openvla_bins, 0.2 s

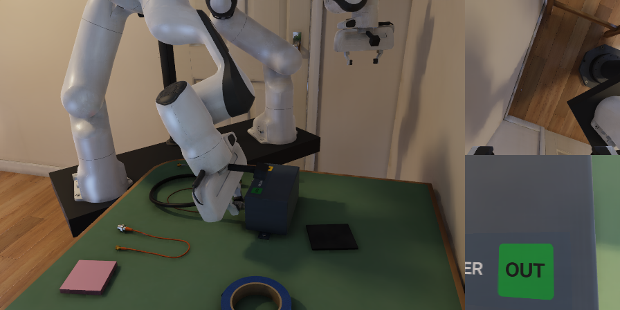R 8 106 826, 44 80 40, -30 55 -78, 19. L 456 -330 1325, 5 96 28, -100 6 -3, 80. Camera 495, -4 -90 -43

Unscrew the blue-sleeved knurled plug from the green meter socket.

128 128 129 63 120 148 1 128 128 128 128 128 128 255
